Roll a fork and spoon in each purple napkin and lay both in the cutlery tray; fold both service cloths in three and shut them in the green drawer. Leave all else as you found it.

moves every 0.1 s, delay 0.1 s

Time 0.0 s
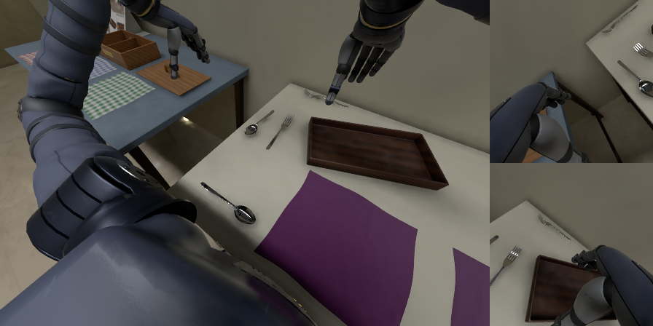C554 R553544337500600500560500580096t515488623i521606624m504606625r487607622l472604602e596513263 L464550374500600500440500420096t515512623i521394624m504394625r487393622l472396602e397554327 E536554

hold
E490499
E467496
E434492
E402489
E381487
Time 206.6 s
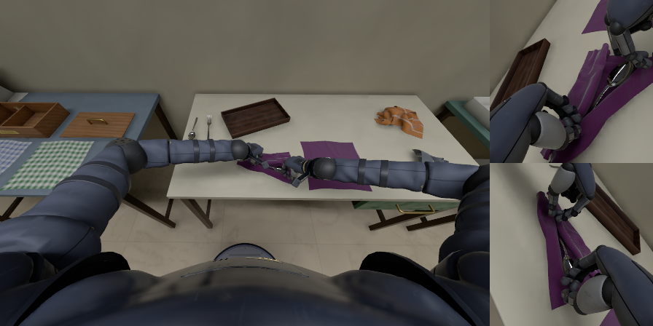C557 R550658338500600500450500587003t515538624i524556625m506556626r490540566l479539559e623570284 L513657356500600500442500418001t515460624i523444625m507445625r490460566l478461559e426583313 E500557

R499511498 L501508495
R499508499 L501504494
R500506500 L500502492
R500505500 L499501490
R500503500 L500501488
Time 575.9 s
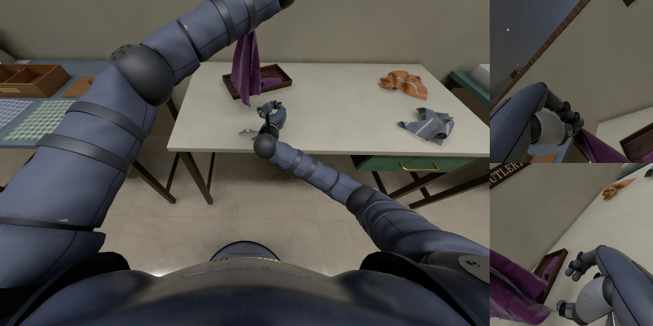C557 R521599383464525590593500538035t515522624i523573625m507572625r490540566l479539560e583606291 L506539414480579558526562426000t514456624i525453625m507448626r490457556l478458551e458537322 E500557

R475494522503509501500t500505500i500496500m500495500e459494519
R479495520503509501500t500504500i500498500m500497500
R483495519503508501500
R487497517502508501500t501509498i500494499m499495499r500500498l500500498
R490498515502508501500t500503499i500499499m500498499r500500499l500499500
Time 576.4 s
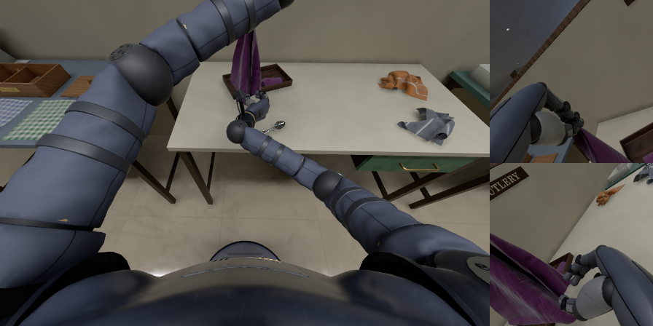C557 R510596395478519596598500522020t515529624i523565625m507564625r490540566l479539560e561603300 L506539414480579558526562426000t514456624i525453625m507448626r490457556l478458551e458537322 E500557

R494499514502505500500t499499500i500501500m500501500r500500501
R497500513t499496501r500500501l500500501
R499500512
R499501511
R499502510e497491506
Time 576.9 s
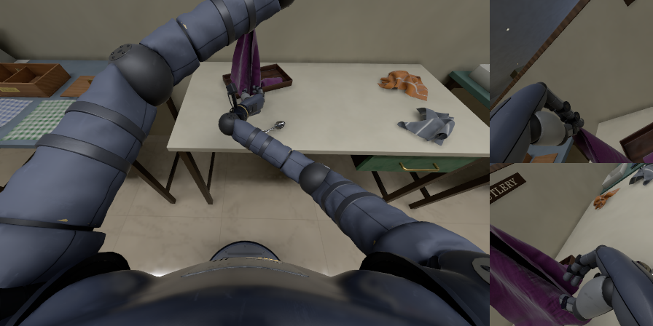C557 R508596403484517597599500516020t515529624i523564625m506564625r490540566l478539560e551599304 L506539414480579558526562426000t514456624i525453625m507448626r490457556l478458551e458537322 E500557

R499501509e499490507
R500501505e500494504
R500501501
hold
hold
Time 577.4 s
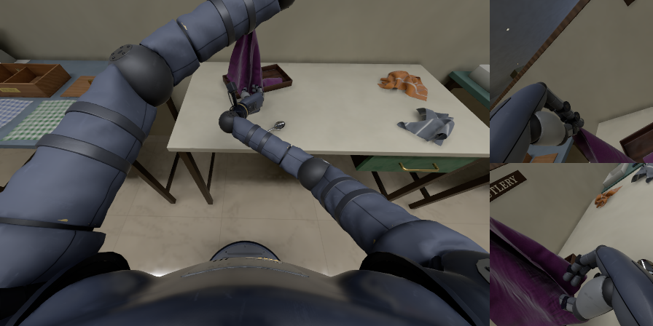C557 R508597406484517597599500516020t515529624i523564625m506564625r490540566l478539560e551596306 L506539414480579558526562426000t514456624i525453625m507448626r490457556l478458551e458537322 E500557

hold
hold
hold
hold
hold
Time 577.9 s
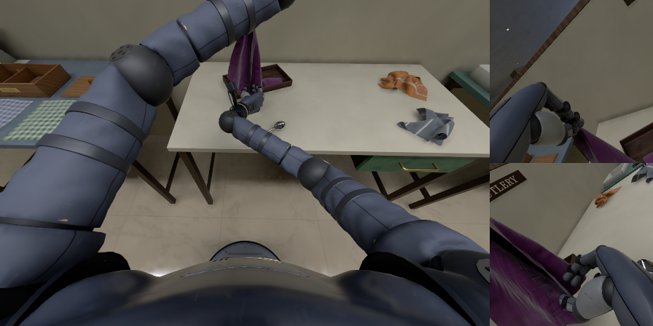C557 R508597406484517597599500516020t515529624i523564625m506564625r490540566l478539560e551596306 L506539414480579558526562426000t514456624i525453625m507448626r490457556l478458551e458537322 E500557

hold
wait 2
Rt500505500i500496500m500496500
hold
Rt500505500i500496500m500495500
Rt500504500i500496500m500495500
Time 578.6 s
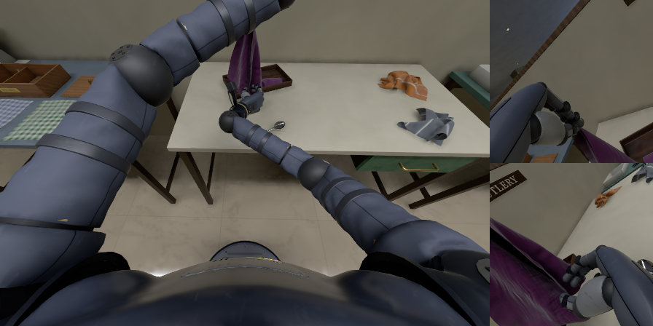C557 R508597406484517597599500516013t515533624i523561625m506561625r490540566l478539560e551596306 L506539414480579558526562426000t514456624i525453625m507448626r490457556l478458551e458537322 E500557

Rt500504500i500496500m500495500
Rt500504500i500496500m500495500
Rt500504500i500496500m500495500
Rt500504500i500496500m500495500
Rt500505500i500495500m500495500
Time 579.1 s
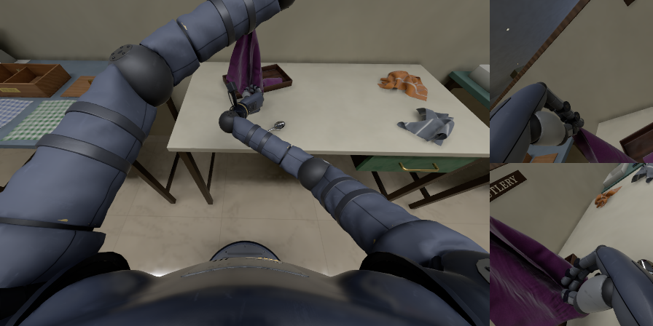C557 R508597406484517597599500516001t515539624i524556625m506554625r490540566l478539560e551596306 L506539414480579558526562426000t514456624i525453625m507448626r490457556l478458551e458537322 E500557

Rt500505500i500495500m500495500
Rt500506500i500495500m500495500
Ri500495499
Rt500509497i499495498m499495497r500500499
Rt501519494i497491497m498491495r500500497l501500497
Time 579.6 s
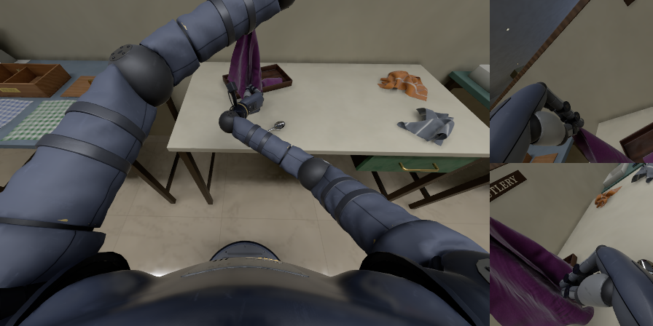C557 R508597406484517597599500516000t515541626i524550626m507549627r490540566l478539560e551596306 L506539414480579558526562426000t514456624i525453625m507448626r490457556l478458551e458537322 E500557

Rt502526490i496488495m498488493
Rr500500497
Rr500500497l501501497
Ri495490496r500500497
Rr500500497l500500498
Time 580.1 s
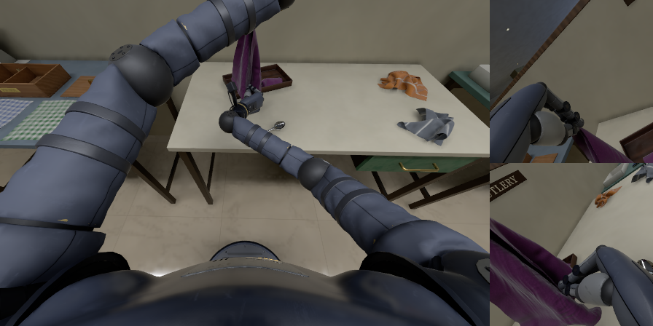C557 R508597406484517597599500516000t516544625i526547625m507548626r490540562l479539556e551596306 L506539414480579558526562426000t514456624i525453625m507448626r490457556l478458551e458537322 E500557

Rr500500497l500500498
Rl500500498
Rr500501498l500501498
hold
Rr499501498l500501499
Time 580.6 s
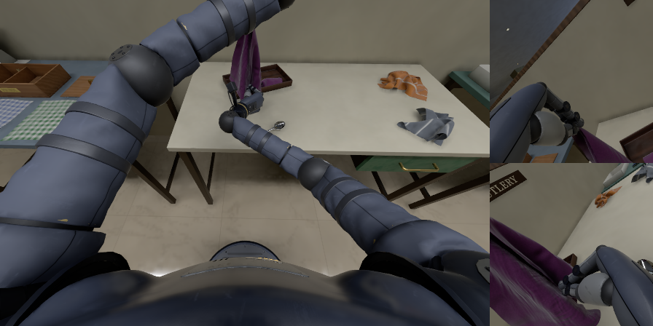C557 R508597406484517597599500516000t516544625i526548625m507548626r490540558l479540553e551596306 L506539414480579558526562426000t514456624i525453625m507448626r490457556l478458551e458537322 E500557

Rr499501499l500501499
hold
Rr500502499
hold
hold
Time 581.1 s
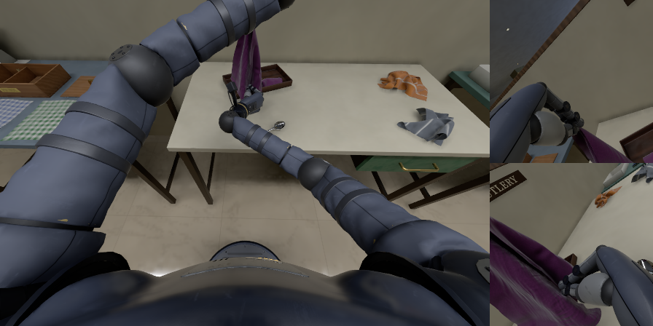C557 R508597406484517597599500516000t516544625i526548625m507548626r490542556l478542551e551596306 L506539414480579558526562426000t514456624i525453625m507448626r490457556l478458551e458537322 E500557

hold
hold
hold
hold
hold
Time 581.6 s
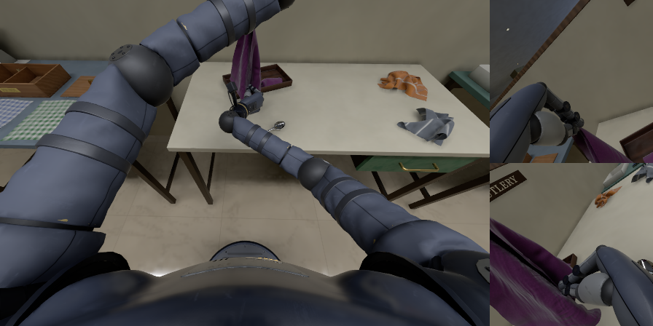C557 R508597406484517597599500516000t516544625i526548625m507548626r490543556l478542551e551596306 L506539414480579558526562426000t514456624i525453625m507448626r490457556l478458551e458537322 E500557

hold
hold
hold
hold
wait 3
R512496498495494498500 L498501499499504500500
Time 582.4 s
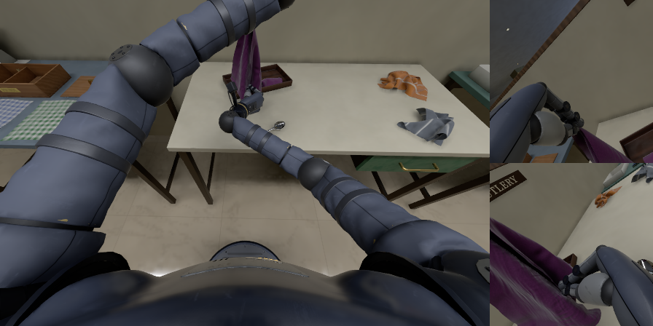C557 R508597406484517597599500516000t516544625i526548625m507548626r490543556l478542551e551596306 L506539414480579558526562426000t514456624i525453625m507448626r490457556l478458551e458537322 E500557

R524492497491487496500 L495503497499507500500
R529491496490485495500 L494504496499508499500
R527490496491485495500e549496497 L495503495498509499500
R525489496491485495500e547491498 L494503495498509500500
R524488497490485495500e543487497 L493504496499509500500
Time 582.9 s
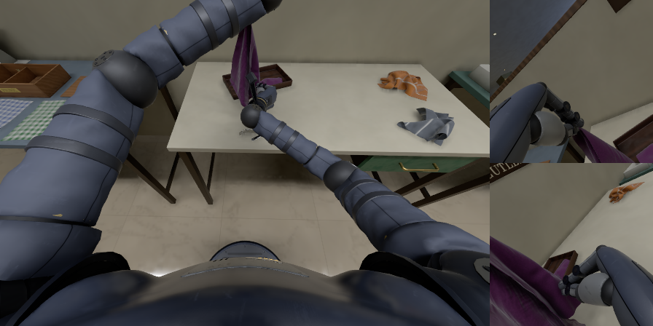C557 R518594404466532588593497537000t516544625i526548625m507548626r490543556l478542551e571597304 L504540413487580559517560422000t514456624i525453624m507448627r490457556l478458551e448540323 E500557

R523488498490485495500e540484497 L494504496499509499500
R522487498491485495500t499499499i498503500m499502499r500499502l500500501 L495504495498508500500
R521487498490485495500i499503501m498503500r500498505l501499504 L496505495498508500500
R520486499491485495500t500499499r500498506l501498506 L497504495499509499500
R517487499494487492500r500499506l501498505 L496504496499507500500
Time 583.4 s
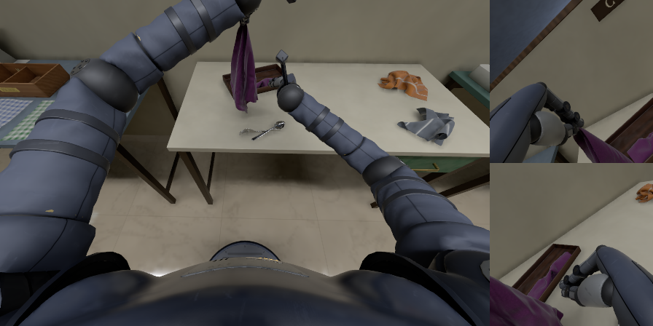C557 R530588402448551568579498562000t515542625i524549625m506550626r490542558l478541553e593588303 L502543410497582558504558418000t514456624i525454624m507448627r490457556l478458551e437543323 E500557

R514487498498489488500t501503499l500499503 L496505496499505500500
R513487498501490485500t501504498i500500499m500499499 L497505495498504500500
R513487499502490485500 L498504495498503500500
R513487499502490485500e516480498 L498504496499503500500
R512486498503490485500t501504499i500500499m501499500e515481497 L498505496499503500500
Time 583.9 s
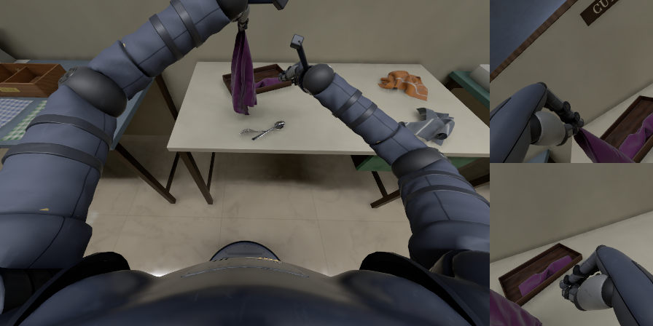C557 R538581401448566554561485577000t515542624i524549625m505550625r490541564l479539558e604577301 L500545408503583556496556417000t514456624i525454624m507448627r490457556l478458551e431545322 E500557

R511485498503491484500t501505499r500500499l500500499e513482497 L498505495499503500500
R511484499503491484500i500501500r500500498 L498505495499504500500
R511484499503490485500t501503499i500502501r500500499 L498505495498504500500
R510484499503490485500r500500501l501500500 L498505495498503500500
R510483498503491485500l501500501 L499506495499503500500
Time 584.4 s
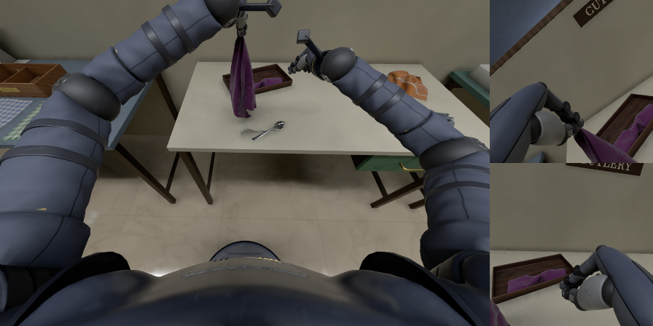C557 R545573400460577549538465586000t515541624i524549625m506550626r490541563l478539557e611567300 L499548405506584553491554416000t514456624i525454624m507448627r490457556l478458551e427548322 E500557

R509483498503491485500t501504498 L498506495499503500500
R508483499503490484500i500499499l500501500 L498505495498503500500
R507482499503490484500t501504499m500498499r500500499 L499506494498503501500
R508482499502491485500t501505499r500500498l500500498 L499507494499503501500e493501498
R508481499502491485500r500500498l500500498 L499506494499503500500e491502497
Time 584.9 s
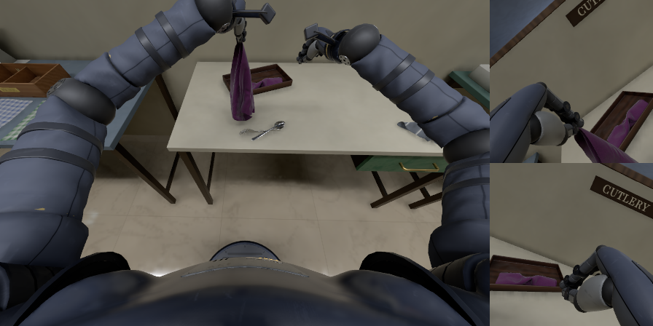C557 R551564399476584548509453588000t515541624i524549625m506550625r490541564l479540558e614558299 L499552402509586551486551415000t514456624i525454624m507448627r490457556l478458551e423550321 E500557

R506481499503490485500t501504498i500502500m500499499 L499506494499503500500e493501498
R505483499503491486500t500503499r500500501l501500500 L499506495499503500500e494504498
R503489500502495491500t500504498l501500501 L499503497499502500500e497502499
R501496500t501505499i501501500r499500500
Rr500500499l500500499
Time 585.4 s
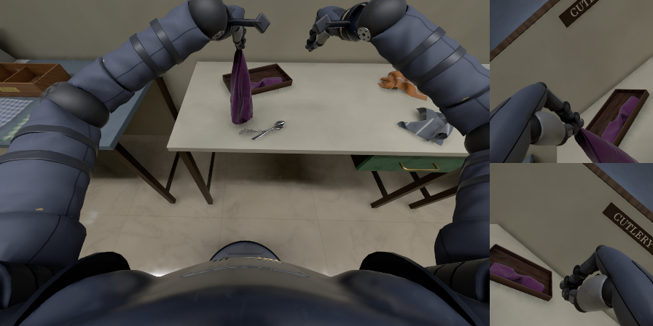C557 R554555399490587549484450585000t515541624i523548625m507550625r490541563l479540556e616551298 L498555400511587549481550415000t514456624i525454624m507448627r490457556l478458551e420551320 E500557

Rr500500498
Rt500504499i501502501
Rt500503499r500500501l500500501
hold
hold
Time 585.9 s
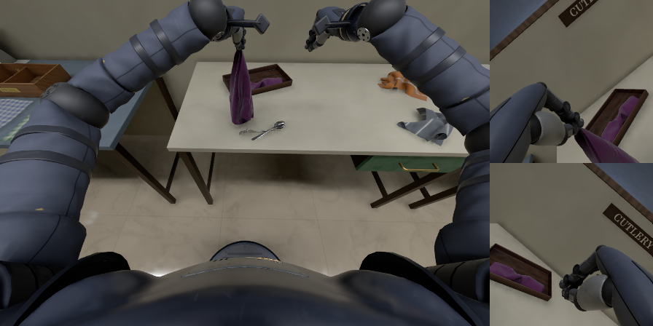C557 R554555399490587549483450585000t515542624i525550626m507550625r490541562l479540556e616551298 L498555400511587549481550415000t514456624i525454624m507448627r490457556l478458551e420551320 E500557

Rt500503499
Ri499499499
hold
hold
Ri500501500m499499500
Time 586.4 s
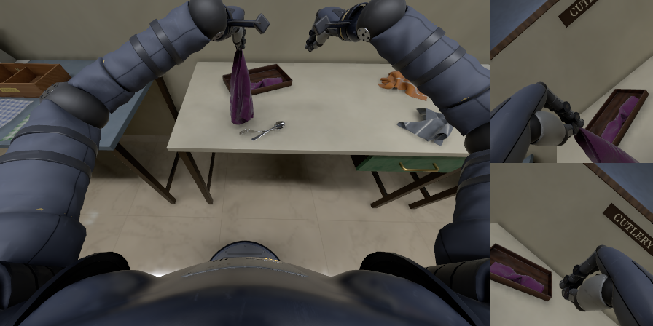C557 R554555399490587549483450585000t515541624i524549625m507550625r490541563l478540557e616551298 L498555400511587549481550415000t514456624i525454624m507448627r490457556l478458551e420551320 E500557

hold
Rt500503498
Rm500498499
Rt501504498
Rr500500499l500500499
R497505498501502505500t501502500i502506502m500501500l501500500 L501498501501498500500
R491511496502507511500t500493501i502511502m500509501r500500501l501500501 L502495504501496500500
R488516494503509514500t500485500i502517501m500513501r500500502l501499503 L504494505501495500500
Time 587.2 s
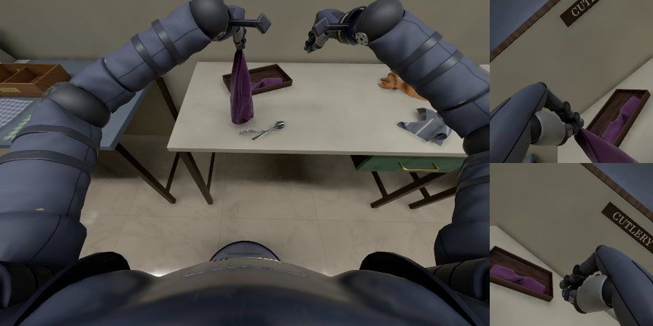C557 R553557398487585550489448585000t515541624i524551626m506550625r490541562l479540556e616552298 L499554400510586549483551415000t514456624i525454624m507448627r490457556l478458551e420551320 E500557

R488516494504510515500t500484500i501515499m500515500r500499503 L504494505502494500500
R488516494504510515500t500490500i499507498r500500502l500500502e497520499 L503494505502494500500
R487516494504510515500i499505499r500500502 L503494505501494500500
R486517494504510515500t500499500 L503494505502494500500
R487516494504510516500t500501500 L503494505502494501500
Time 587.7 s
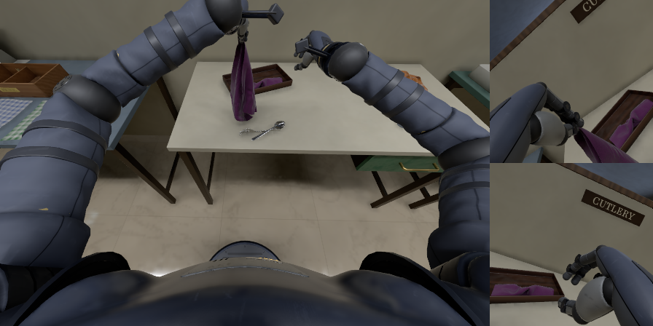C557 R546565396475576560520443580027t515525624i524566626m506567625r490540566l479539559e614563297 L500551403505585552493553415000t514456624i525454624m507448627r490457556l478458551e427548322 E500557

R487516494503509516500 L503494505501494501500
R486517494503509515500i499500500 L503494505502494500500
R487517494504510515500 L503494505502494500500
R487516494504510515500 L504494505502494500500
R487516494504510515500e482524500 L503493505502493500500
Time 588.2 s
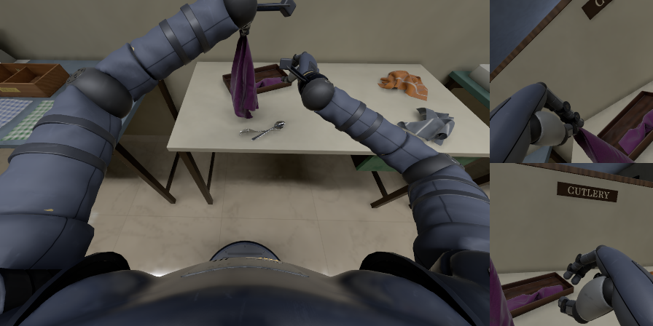C557 R538574393466562571551449569026t515526624i524567626m506567625r490540566l479539560e607579298 L502548406498583555502555417000t514456624i525454624m507448627r490457556l478458551e434546323 E500557

R486517494503510515500 L503494505501493500500
R486517494503510515500 L504494506501494500500
R486517494504510514500 L503494506502494500500
R486517494504510514500 L503494505502494500500
R486517494504509515500e475521497 L503494504502494500500
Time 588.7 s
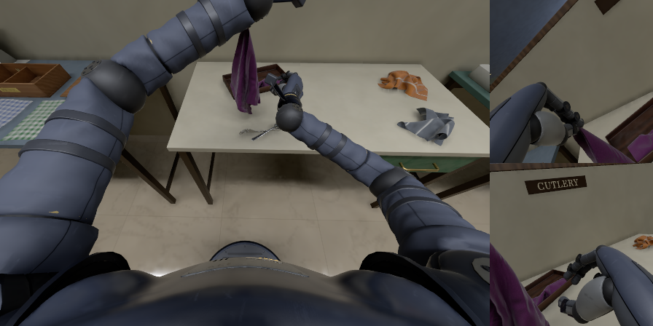C557 R530583390465546582575462554026t515526624i523567626m506567625r490540566l479539560e595593297 L503544410491582557512558419000t514456624i525453624m507448627r490457556l478458551e442543323 E500557

R486516494504509515500e475519497 L503494505502494501500
R486516494503510515500e472519496 L504494505501494501500
R486517494503510515500e471518495 L504494505501494500500e516490498
R486517494504510515500e471516494 L503494505502494500500e515488498
R485516494504510515500e471515494 L503494505502494500500e517489497
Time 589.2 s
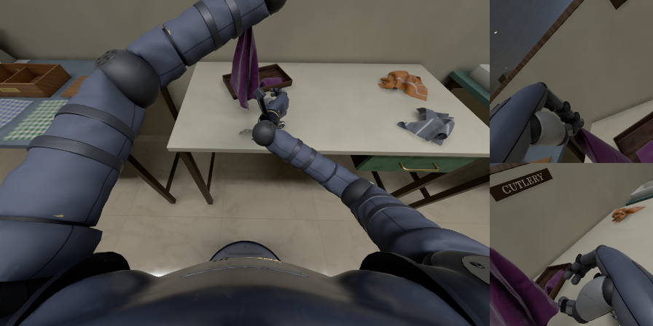C557 R523592387470530590592484536026t515526624i523567626m506567625r490540566l479539560e581604295 L505541413484580558521560423000t514456624i525453624m507448627r490457556l478458551e451539323 E500557

R485516494503509515500e471513494 L503493505502494500500e518489497
R490511496502506510500 L503496503501496500500
R496504498501503504500 L502498501
L500500500
R500500500
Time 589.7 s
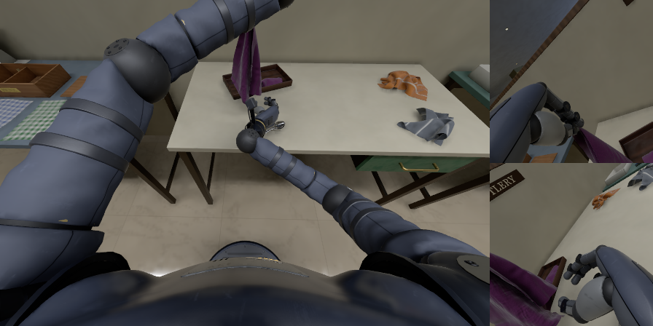C557 R518597385476521595597500524026t515526624i523567626m506567625r490540566l479539560e569610292 L506539414480579558526561425000t514456624i525453624m507448627r490457556l478458551e458535322 E500557

hold
hold
hold
hold
hold
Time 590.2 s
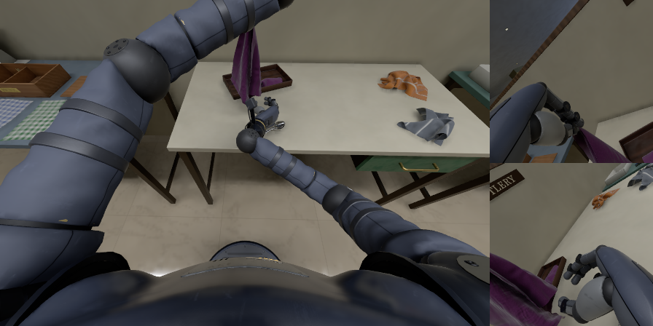C557 R518597385476521595597500524026t515526624i523567626m506567625r490540566l479539560e568610292 L506539414480579558526561425000t514456624i525453624m507448627r490457556l478458551e458535322 E500557

hold
hold
hold
hold
hold
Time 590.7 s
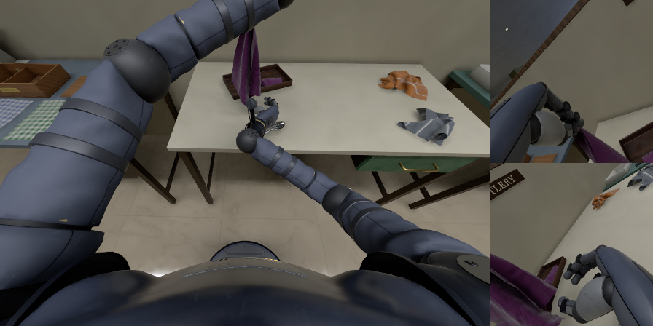C557 R518597385476521595597500524026t515526624i523567626m506567625r490540566l479539560e569610292 L506539414480579558526561425000t514456624i525453624m507448627r490457556l478458551e458535322 E500557

hold
hold
hold
hold
hold
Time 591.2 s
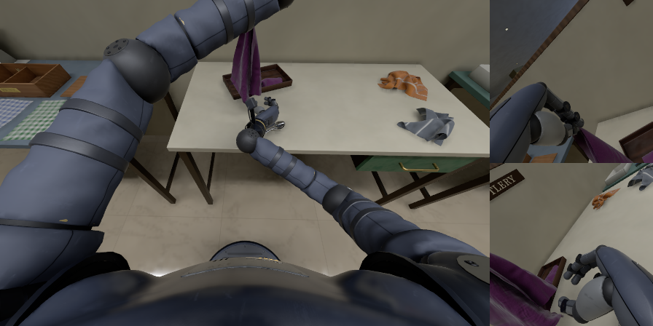C557 R518597385476521595597500524026t515526624i523567626m506567625r490540566l479539560e569610292 L506539414480579558526561425000t514456624i525453624m507448627r490457556l478458551e458535322 E500557

hold
hold
hold
hold
hold
